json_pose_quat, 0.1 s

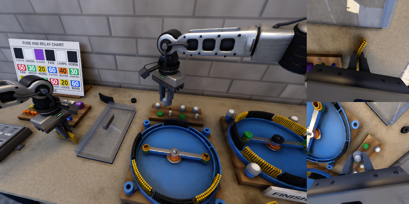R 502 -143 137, 1 0 -100, 89 46 1, 28. L 501 245 37, -1 0 -100, -85 53 0, 8. Base. Camera 124 -17 446, 76 -16 -63, -20 -98 0
{"right": {"position": [0.502, -0.143, 0.137], "rotation": [0.004, 0.521, 0.854, 0.003], "gripper": 0.028}, "left": {"position": [0.501, 0.245, 0.037], "rotation": [0.003, 0.483, -0.876, 0.000], "gripper": 0.008}, "base": [0.000, 0.000, 0.000]}

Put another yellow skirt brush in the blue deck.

{"right": {"position": [0.444, -0.103, 0.137], "rotation": [0.000, 0.527, 0.850, 0.002], "gripper": 0.000}, "left": {"position": [0.501, 0.244, 0.036], "rotation": [0.001, 0.483, -0.876, -0.001], "gripper": 0.000}}
